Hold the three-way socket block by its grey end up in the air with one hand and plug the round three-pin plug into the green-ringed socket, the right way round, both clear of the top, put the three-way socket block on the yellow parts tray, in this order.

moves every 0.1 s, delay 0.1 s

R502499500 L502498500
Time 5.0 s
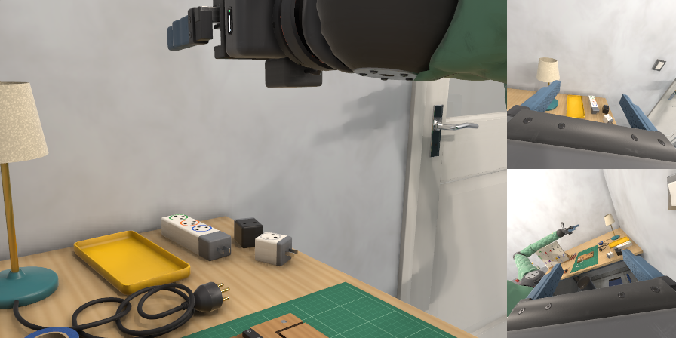C513 R617493518424507435438522575110e704603575 L495496369456507590590501544110e623495247

R499501497501500500500 L502500503499500500500
R495503493502500499495 L501504507498500499495
R488507487503499497500 L499511513495499497500
R481511481505499496489 L498517520492498495495
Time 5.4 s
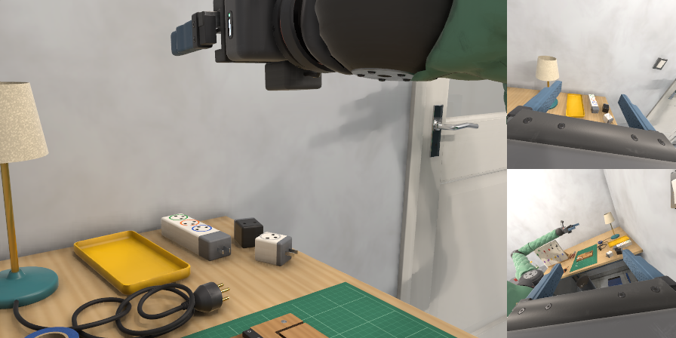C513 R614495515425510435438521575106e702602575 L495498372456511589590500544105e621491248

R474515474508499495500 L497523528490498493500e479460518
R469518469509499494495 L496527532489497492495e473461521
R467519467509499493500 L496529533488497492500e469461524
R467519467509499493500 L497528532487497492500e468459527
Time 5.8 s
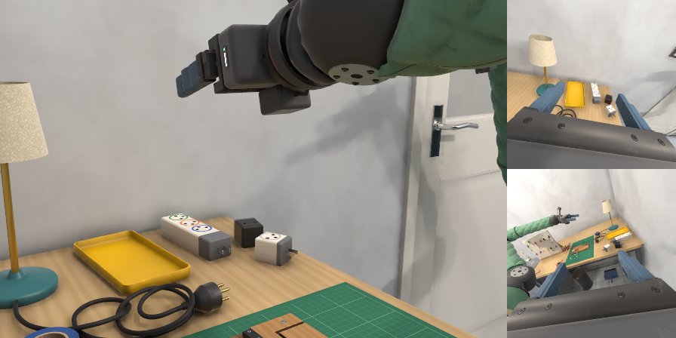C513 R600503502428525436438518577094e692596577 L493510385455531584588498548095e612474257

R470518470509499494494 L498526530488498493496e468458531
R471517471509499494500 L499525530489498493500e467457536
R472516471508499494495 L499525529489498493495e467458539
R472517471508499494500 L498525529489497493500e466459543
